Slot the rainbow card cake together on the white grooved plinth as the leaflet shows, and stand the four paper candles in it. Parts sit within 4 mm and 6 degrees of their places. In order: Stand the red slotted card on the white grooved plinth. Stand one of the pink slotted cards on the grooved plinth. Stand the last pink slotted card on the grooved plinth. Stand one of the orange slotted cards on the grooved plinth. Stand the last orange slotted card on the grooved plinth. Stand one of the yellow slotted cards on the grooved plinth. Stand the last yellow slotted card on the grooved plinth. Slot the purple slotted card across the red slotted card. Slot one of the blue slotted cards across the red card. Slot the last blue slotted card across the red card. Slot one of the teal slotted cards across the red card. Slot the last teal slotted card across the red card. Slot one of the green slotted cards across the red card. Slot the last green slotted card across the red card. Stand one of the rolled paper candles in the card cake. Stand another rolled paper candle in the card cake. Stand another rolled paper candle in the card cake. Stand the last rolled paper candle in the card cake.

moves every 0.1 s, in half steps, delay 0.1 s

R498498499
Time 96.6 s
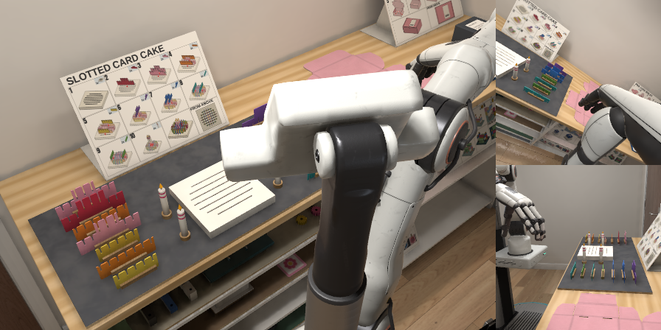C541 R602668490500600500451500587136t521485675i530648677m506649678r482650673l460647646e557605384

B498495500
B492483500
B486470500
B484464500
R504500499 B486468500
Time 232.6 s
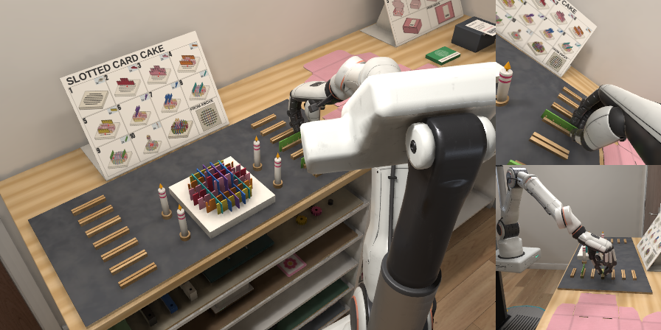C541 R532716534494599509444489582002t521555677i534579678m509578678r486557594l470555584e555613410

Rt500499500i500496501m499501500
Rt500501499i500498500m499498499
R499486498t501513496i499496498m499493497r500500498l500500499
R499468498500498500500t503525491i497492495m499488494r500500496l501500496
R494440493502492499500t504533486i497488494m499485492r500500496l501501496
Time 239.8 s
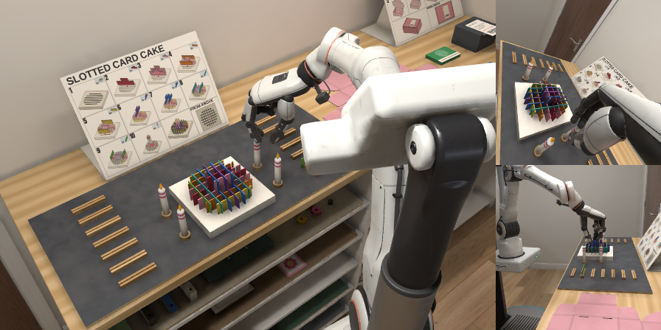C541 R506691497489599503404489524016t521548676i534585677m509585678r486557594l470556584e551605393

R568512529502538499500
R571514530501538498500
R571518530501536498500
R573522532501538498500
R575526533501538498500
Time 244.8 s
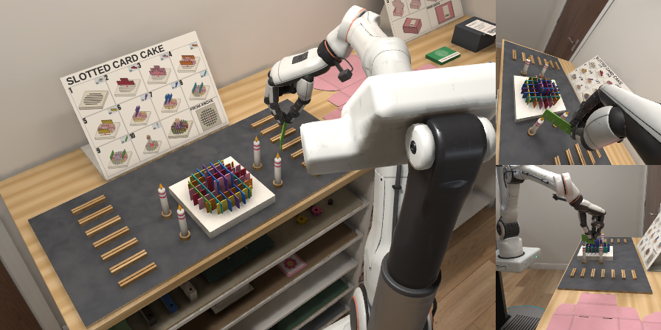C541 R517684505490599504402489519000t521557676i533574678m509574678r486560580l469560572e554608401

R442494478498464501500
R444498478498464501500
R442502478499464502500
R440508479501464502500
R440514477500464500500
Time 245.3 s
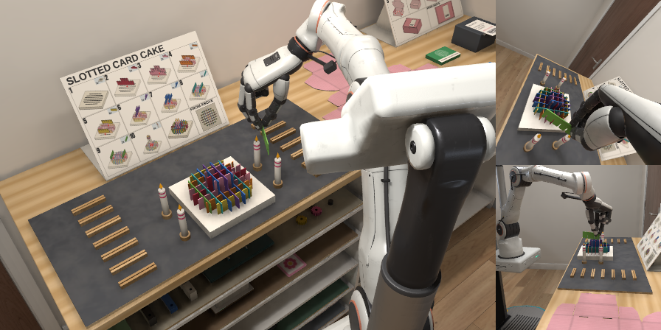C541 R500682499489599500402489481000t521557676i533574678m509574678r486560580l469560572e549613409

R440524477498464501500
R443536480498464501500
R454548484498466501500
R467554486500472500500
R483546492500480500500
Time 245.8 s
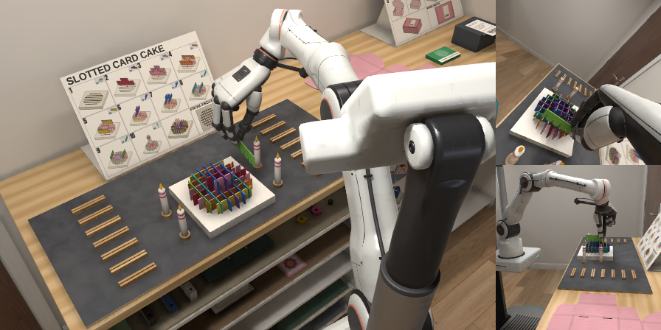C541 R484691494490599497415490449000t521557676i533574678m509574678r486560580l469560572e540620418

R497528497500490500500
R501514498499496502500t502528488i498487495m498486492r500501499
R499506498
R499502498
hold
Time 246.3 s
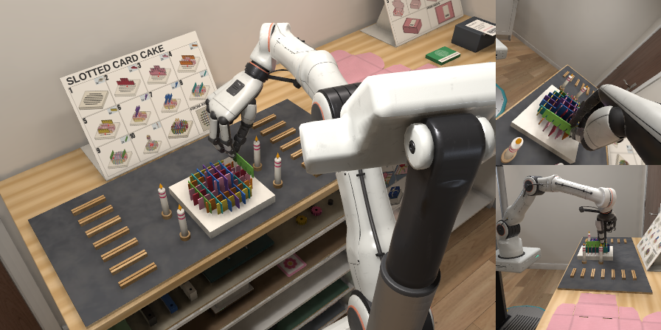C541 R482699493490599495420489441000t521557676i534574678m507574678r486561580l469560572e538624421

R501498498
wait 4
R504498499
hold
hold
hold
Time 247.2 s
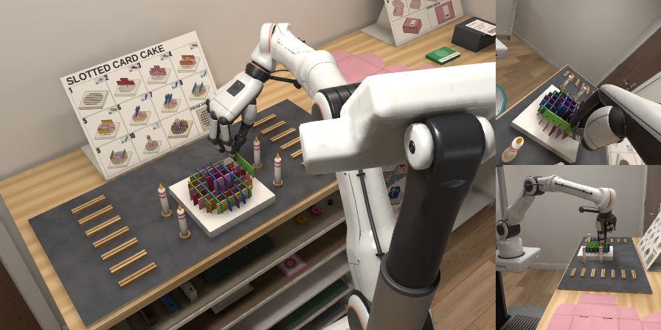C541 R482699493490599495420489441000t521557676i534574678m507574678r486561579l469560572e538624421

R499500496498500501500
R496502495496500499500
R496502495496500499500
R496504495496498501500
R498510494496500501500
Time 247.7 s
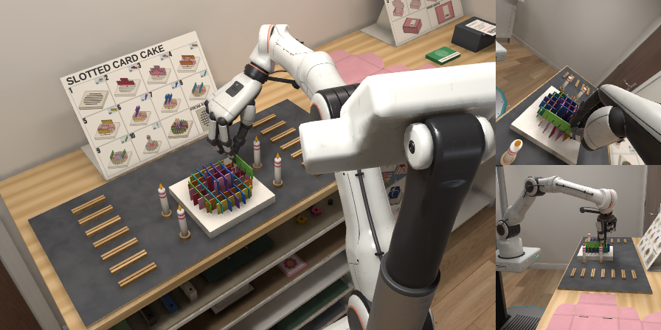C541 R482699492490599492420488441000t521557676i534574678m507574678r486561579l469560572e537625422

R499518496
R501522498500500500500
R501522498
R502514499t501529488
hold
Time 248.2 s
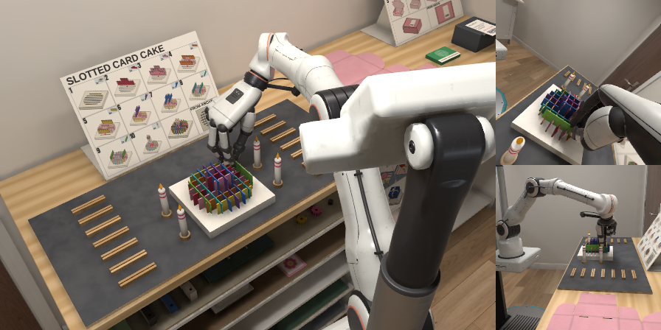C541 R481705492490599491420487441000t521557676i534574678m507574678r486561579l469560572e537626423

hold
R501498498
Rt501522492i497490496m501489495
Rt500507498i499497499m500496499
R499500498t500499500i500501500m499500500
Rm499501500
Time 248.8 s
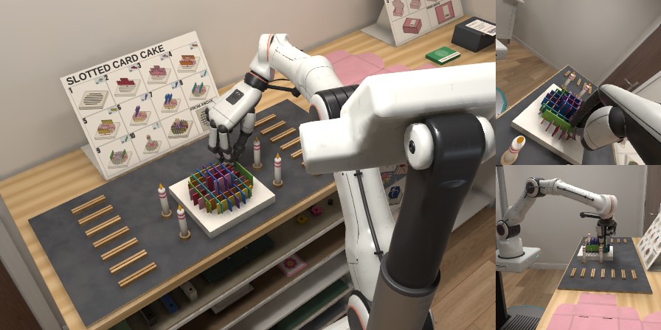C541 R481705492490599491420487441000t521556676i534574678m509574678r486561579l469560572e537626423

Rt500499499i500502499m499502499
R502494499t500499500i500502500m500503500
R502484499t500495500i501509501m500507500r500499502l500499502
R501464498t501489500i500513500m501512500l500500504
R504444499t501484500i500515500m501516500r500497508l501498505
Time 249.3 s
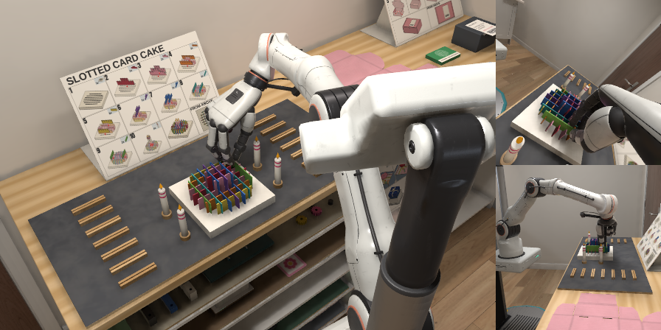C541 R481704492490599491420487441004t520553676i534578678m507578678r486561580l468560573e537626423

R514428506501506498500t501486500i499514500m501515500r500498505l502497508
R529428517503512497500m501509500r500496506l501498505
R552442529503514497500m501504500r500497505l500500504
R569464541505516495500r500498504l500500502
R565496540505516495500r500500503l500500502
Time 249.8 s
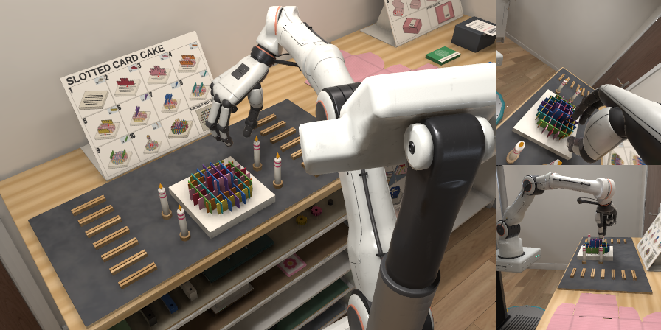C541 R488687496491599494416490446040t521536676i533597678m509597678r486556589l469557581e540623421

R550522530503512495500r500501502
R529530517501508496500r500501502l501499501
R510524506501504498500r500501502l501499501
R502514499l501499501
R501506498r500501501
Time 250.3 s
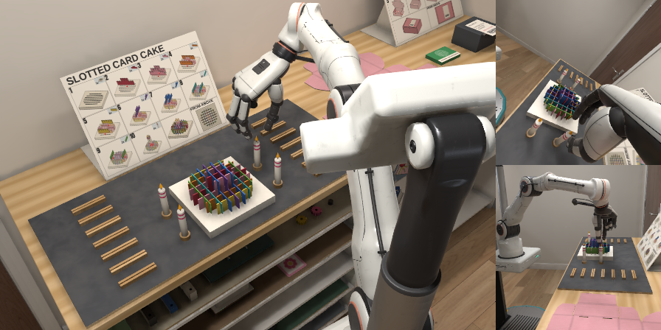C541 R499691503494600497411493455041t521535676i533597678m509597678r486556593l470556584e544625423

hold
hold
hold
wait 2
R501510498t500504501i500494500m500495500
R499522498
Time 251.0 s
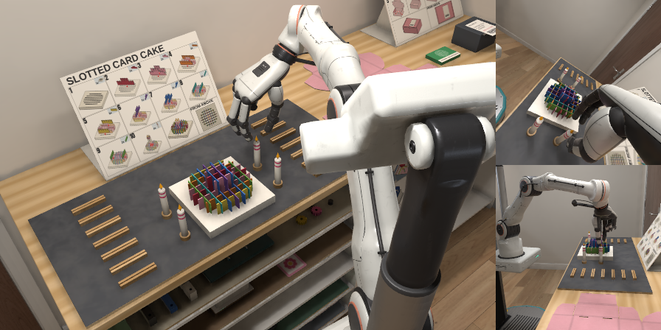C541 R499692504495600497411494455040t521535676i533597678m509597678r486557594l470556584e544624423

R499536498500502500500t500504500i500494500m500495500
R499544498t500506500i500494500m500495500
R501538498t500506500i500494500m500495500
R501526498t500505500i500494500m500495500
R501510498t500505500i500494500m500495500
